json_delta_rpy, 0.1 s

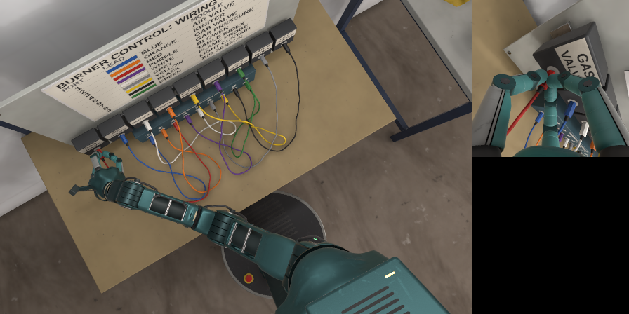R 601 346 184, 85 1 -52, 27 -86 43, 5, tips 0 -14 152, 3 2 147, -13 8 152. Base. Camera 269 62 1281, 11 -6 -99, -51 -86 0

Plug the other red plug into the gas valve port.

{"arm": {"position": {"x": -1.6, "y": 0.1, "z": -0.4}, "rotation": {"roll": 0.1, "pitch": -1.2, "yaw": -0.2}, "grip": 0.04, "thumb": {"thumb_x": 0.0, "thumb_y": -1.8, "thumb_z": 0.2}, "index": {"index_x": 0.9, "index_y": 0.5, "index_z": 0.0}, "middle": {"middle_x": -2.2, "middle_y": 1.6, "middle_z": 0.7}}}
